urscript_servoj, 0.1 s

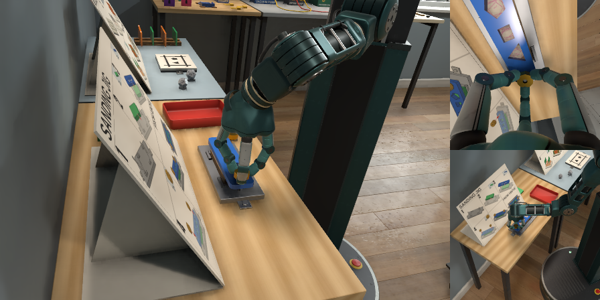R joints 27 14 75 -39 -86 -93, 389 -231 55, 0 1 -100, 38 93 1, 21, tips 0 -18 150, 16 9 151, -17 10 151. Torso joints 838. Base. Camera 949 -176 432, -85 -14 -51, -21 97 9
servoj([0.4637, 0.2387, 1.3032, -0.6873, -1.5025, -1.6145])
rq_move(218)
set_thumb([0.000, -0.018, 0.150])
set_index([0.016, 0.009, 0.151])
set_middle([-0.017, 0.010, 0.151])
set_torso([0.838])
set_base([0.000, 0.000, 0.0000])

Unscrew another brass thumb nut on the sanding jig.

servoj([0.4845, 0.1325, 1.4533, -0.6071, -1.2177, -2.0496])
rq_move(215)
set_thumb([0.000, 0.012, 0.130])
set_index([-0.021, -0.012, 0.119])
set_middle([0.021, -0.012, 0.119])
set_base([0.000, 0.000, 0.0002])
